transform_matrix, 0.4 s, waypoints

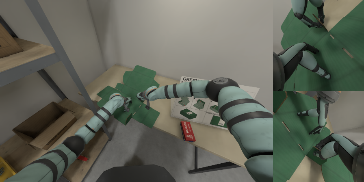R 583 -71 64, 29 -21 -94, 58 81 0, 0, tips 11 33 103, 18 42 104, 5 42 105. L 566 36 13, 2 -1 -100, -87 49 -2, 80, tips 11 8 104, 17 -83 106, 3 -85 104. Base. Head -3 39. Camera 130 -5 613, 71 -4 -71, -5 -100 0
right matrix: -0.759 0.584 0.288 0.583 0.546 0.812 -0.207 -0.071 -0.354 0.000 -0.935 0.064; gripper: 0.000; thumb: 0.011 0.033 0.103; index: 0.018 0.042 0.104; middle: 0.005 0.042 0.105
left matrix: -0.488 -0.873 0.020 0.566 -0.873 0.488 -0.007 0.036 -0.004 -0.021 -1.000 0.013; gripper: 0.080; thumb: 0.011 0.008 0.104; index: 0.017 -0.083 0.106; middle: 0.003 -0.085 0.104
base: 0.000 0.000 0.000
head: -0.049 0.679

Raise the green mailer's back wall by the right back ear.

right matrix: -0.793 0.584 0.172 0.558 0.571 0.811 -0.126 -0.051 -0.213 -0.002 -0.977 0.036; thumb: 0.016 0.056 0.093; index: 0.016 0.029 0.097; middle: 0.004 0.034 0.101
left matrix: -0.503 -0.864 0.004 0.566 -0.864 0.503 0.000 0.038 -0.001 -0.003 -1.000 0.005; gripper: 0.065; thumb: 0.013 0.004 0.105; index: 0.018 -0.083 0.106; middle: 0.004 -0.085 0.105
base: 0.000 0.000 0.001
head: -0.043 0.678
